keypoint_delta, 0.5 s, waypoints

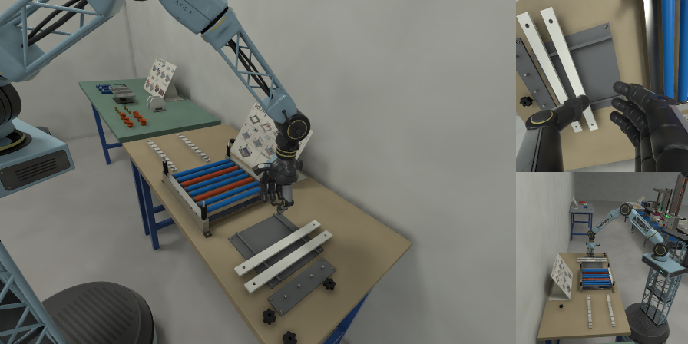R 118 521 651, -1 100 0, -35 -1 94, 37, tips 0 -34 175, 30 27 178, 0 27 178, -30 26 178. Base. Camera 1519, 6 53 84, 99 -10 0

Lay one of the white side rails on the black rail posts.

R531559433515499510489500486t500503500i500502500m500503500r500503501 B500500500
